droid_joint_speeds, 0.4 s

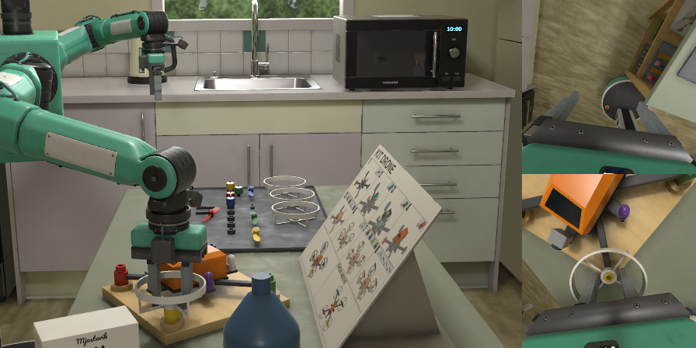R joints 80 101 -93 66 -83 79 -102, 298 -876 853, -1 0 -100, 91 -41 -1, 38. L joints 108 65 -90 130 106 -97 66, 417 276 1023, 0 0 -100, 0 -100 0, 110. Torso joints 563. Base. Camera 158 -2013 1341, 24 94 -24, 97 -25 -1

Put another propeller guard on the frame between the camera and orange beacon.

[0.01, 0.02, 0.15, 0.02, -0.07, 0.15, 0.01, 0.66, 0.00, 0.00, 0.00, 0.00, 0.00, 0.00, 0.00, 0.00, 0.000, 0.000, 0.000, 0.000]
